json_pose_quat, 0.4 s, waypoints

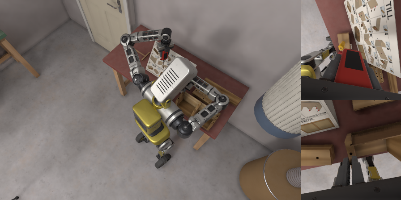R 331 58 203, 0 0 -100, 24 -97 0, 6. L 326 307 400, -2 2 -100, 96 -29 -2, 42. Base. Camera -313 -388 1580, 25 35 -90, 79 -61 -2
{"right": {"position": [0.331, 0.058, 0.203], "rotation": [0.001, 0.993, 0.121, 0.000], "gripper": 0.006}, "left": {"position": [0.326, 0.307, 0.400], "rotation": [0.012, -0.803, -0.596, 0.001], "gripper": 0.042}, "base": [0.000, 0.000, 0.000]}

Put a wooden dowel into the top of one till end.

{"right": {"position": [0.331, 0.058, 0.179], "rotation": [-0.003, 0.993, 0.121, 0.001], "gripper": 0.000}, "left": {"position": [0.325, 0.307, 0.401], "gripper": 0.032}}
